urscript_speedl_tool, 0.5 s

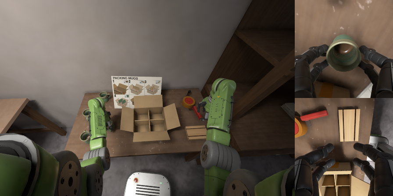R 354 636 362, 1 100 0, 6 0 -100, 39, tips 18 -28 147, 18 28 146, -18 28 146, -18 -28 146. L -304 811 385, 0 100 0, -39 0 92, 62, tips 18 39 147, 18 -40 147, -18 -39 147, -18 39 147. Base. Head 5 52. Camera 895, 0 79 61, 100 0 0

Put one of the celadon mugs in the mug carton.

speedl(in_tool([0.000, 0.000, 0.000, 0.00, 0.00, 0.00]), a=5) # right
rq_move(175) # right
set_thumb([0.000, 0.000, 0.000]) # right
set_index([0.000, 0.000, 0.000]) # right
set_middle([0.000, 0.000, 0.000]) # right
set_ring([0.000, 0.000, 0.000]) # right
speedl(in_tool([0.000, 0.000, -0.012, 0.00, 0.00, 0.02]), a=5) # left
rq_move(165) # left
set_thumb([0.000, -0.022, -0.004]) # left
set_index([0.000, 0.034, -0.007]) # left
set_middle([0.000, 0.035, -0.007]) # left
set_ring([0.000, -0.032, -0.007]) # left
set_base([0.000, 0.000, 0.000])
set_head([0.00, 0.00])
